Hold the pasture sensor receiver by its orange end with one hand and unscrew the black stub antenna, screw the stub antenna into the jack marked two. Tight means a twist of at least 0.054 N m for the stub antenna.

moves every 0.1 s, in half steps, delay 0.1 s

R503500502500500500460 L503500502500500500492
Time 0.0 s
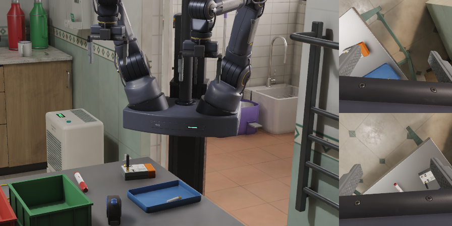C515 R452591728500600500599500484110e441528806 L531598697500600500599500484110e579530759

R505502496500504500460 L502500501503496502500
R506508490500512500460 L499502502507490504500
R511516479500522500500 L496506500511482509500
R514522471500528500460 L491508499516476512500
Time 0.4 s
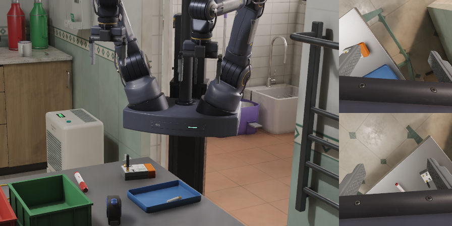C515 R453592726500600500598500478093e442528805 L530598697498600503599502489104e579530758

R515524465500532500460 L489508498519472514500
R514526462499536502469 L489506498521470515500
R516526463499536502500 L488506500521470515500
R516526463500536500500 L488508500521470515500
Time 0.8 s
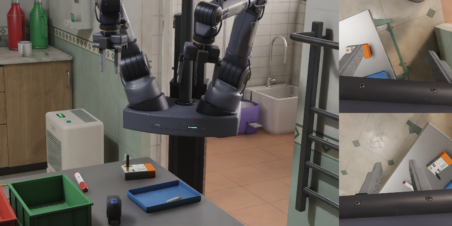C515 R456598719500600500590500456040e442528797 L527600696486598516599512510102e578532754

R516526463498536499500 L489506498519472514500
R516526463498536499500 L489506498521470515500
R515526465499534502500 L488506497521470515500
R516526463499536502500 L488506497521470515500
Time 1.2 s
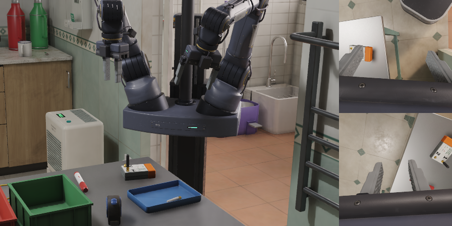C515 R458603711500600500575500434040e444529788 L525601696471592526592519534102e578535750

R516526463500534500500 L488506497520472513500
R516526463500536500500 L488506497520470513500
R516526463500534500500 L489506495519470514500
R516526463498536499500 L489506495521470515500
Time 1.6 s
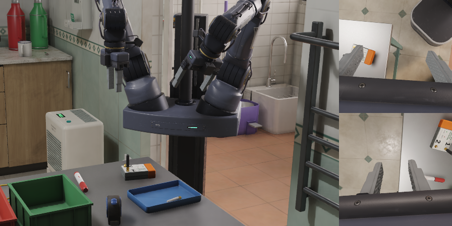C515 R461609702500600501556501417040e447532779 L521603694457585531581521555102e579537747

R514526462498536499500 L489506495521470515500
R516526463499534502500 L487506494521470515500
R515526465499534502500 L490506494519472514500
R516526463500536500500 L490508494519470514500
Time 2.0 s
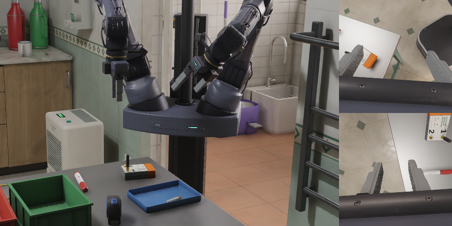C515 R464615693500600500530500405040e451535768 L518604693440573532563518576102e582539744

R514526462500536500500 L488508493519470514500
R516526463499534502500 L488508493521470515500
R516526463497536501500 L488508493521470515500
R515526465498536499500 L489510491519470514500
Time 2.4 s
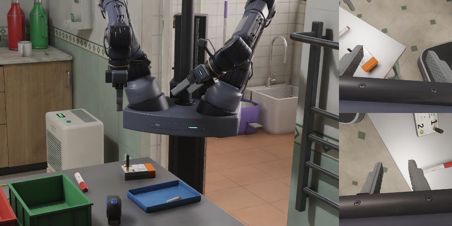C515 R467620686500600501508501400040e454539761 L515606691428563528545512589102e584540744

R515526465500534500500 L489510491519472514500
R516526463500534500500 L489512491521470515500
R516526463499536502500 L483528485515468514500
R515526465499536502500 L474552474508466510500
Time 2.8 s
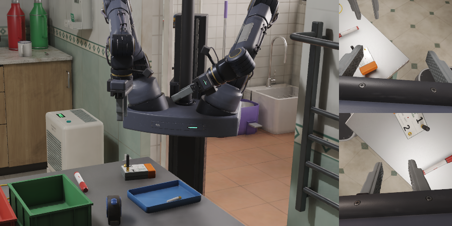C515 R469626678500600501482501402040e459544753 L513609688416551519524502597102e586541743

R516526463500536500500 L465574466505466508500
R515528460498536499500 L462590460501466506500
R514528462497536501500 L463598461500466504500
R516526463499534502500 L463600461498468503500
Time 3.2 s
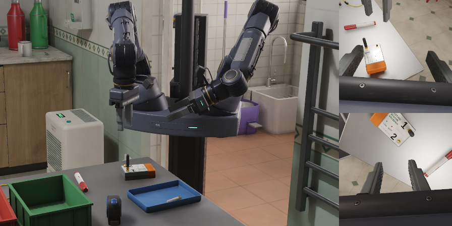C515 R472632669500600501457501410040e464551746 L505625681412547500500500600102e586546737

R515524465500534500500 L467598463498468503500
R515526465500534500500 L465598462498468503500
R513524468500530500500 L471586468499472502500
R512518477500524500500 L478566475499480502500
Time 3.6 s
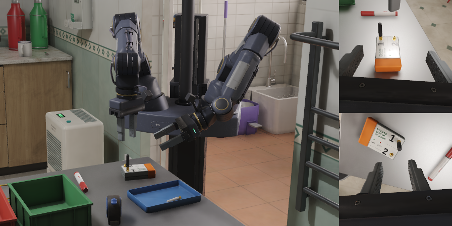C515 R475637661500600501436501423040e468559739 L497645673413545480478500597102e585559725

R506510487497516501500 L486540484499486502500
L494516494
R503498502
hold
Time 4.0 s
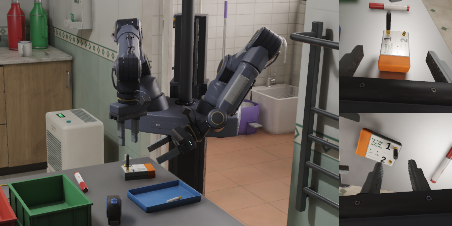C515 R476639659500600500429500429040e470564736 L494653670414544473470500595102e586568719

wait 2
L503498502
R504498505
L504498505
hold
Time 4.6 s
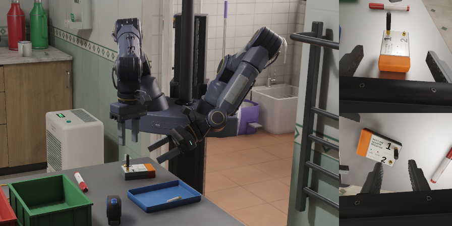C515 R476639659500600500430500429040e470564736 L495652670414544473470500595102e586568719

hold
R502500501500500500490 L502500501500500500490
R502504501 L499508502
R501508503 L496516500
R502512504 L493528500
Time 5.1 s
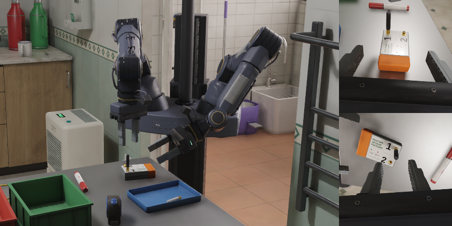C515 R476640659500600500430500429040e470564736 L495653670414544473470500595102e586569719

R502516504 L491536499
R501520503 L493542500
R499518502 L494540499
R501514503 L496532500
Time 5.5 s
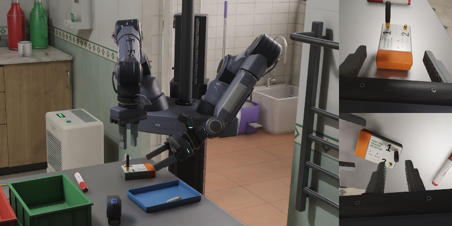C515 R476643659500600500430500429030e470565735 L493660669414544473470500595092e585575716

R502510504 L497522501
L501512503
hold
hold
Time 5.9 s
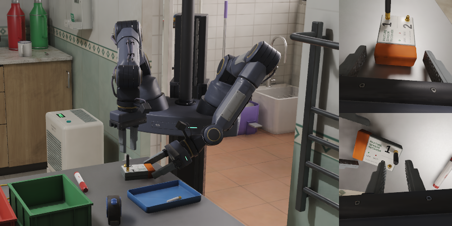C515 R476646659500600500430500429030e470565735 L491665669414544473470500595092e585580714

L501500503500500500460
L502500501500500500460
L503500502500500500460
L503498502
L502498504500500500460
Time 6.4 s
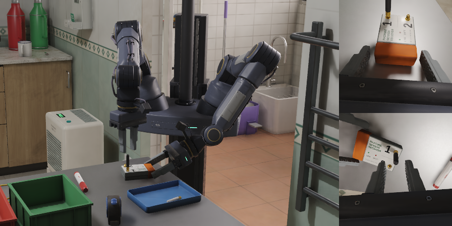C515 R476646659500600500430500429030e470565735 L492666669414544473470500595073e584580714

L501498503500500500460
L501498503499500502490
L501498503499500502490
L503498502500500500490
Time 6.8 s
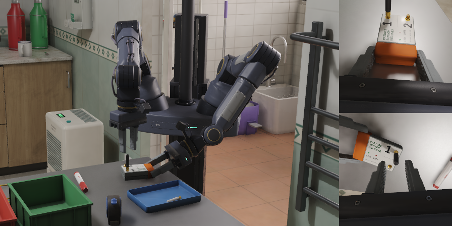C515 R476646659500600500430500429030e470565735 L492666669414544473470500595064e585580714

hold
hold
L501500503
hold
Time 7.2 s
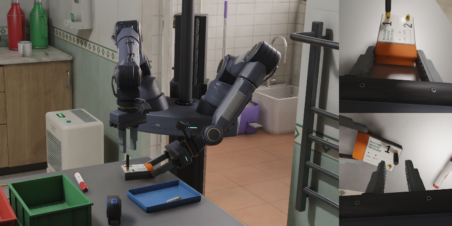C515 R476646659500600500430500429030e470565735 L492666669414544473470500595064e585580714

hold
hold
R501508503500500500494
R501518503
R501530503
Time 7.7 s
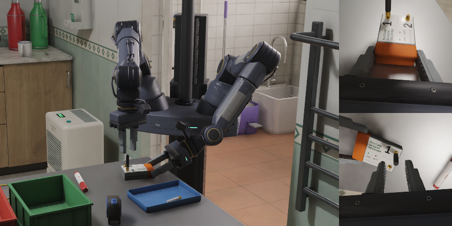C515 R475647659500600500430500429030e470565735 L492666669414544473470500595064e585580714

R501538503
R501536503
R501530503
R502520504
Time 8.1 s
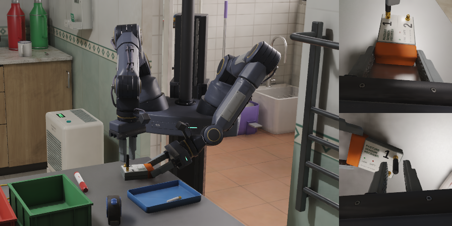C515 R475654659500600500430500429024e470568733 L492666669414544473470500595064e585580714

R502516504
R503510502
R502506501
hold
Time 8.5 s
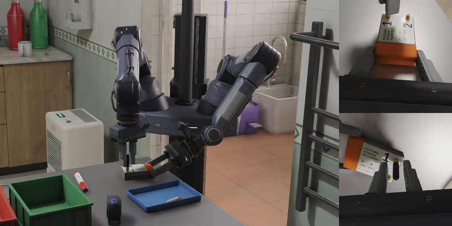C515 R475657659500600500430500429024e470570733 L492666669414544473470500595064e585580714

hold
R502498504500500500493
hold
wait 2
R502498501500500500493
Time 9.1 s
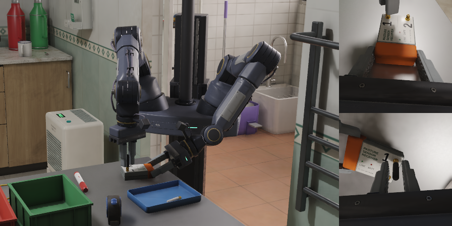C515 R475657659500600500429500429017e470570733 L492666669414544473470500595064e585580714

hold
R503500502500500500497
hold
hold
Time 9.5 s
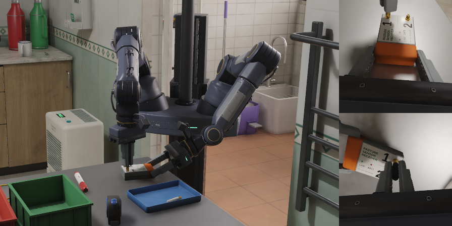C515 R475657659500600500429501429009e470570732 L492666669414544473470500595064e585580714

hold
R502500504500454500497
R502500504500408500500
R502500504500386500500
R502500504500382500500e473514495
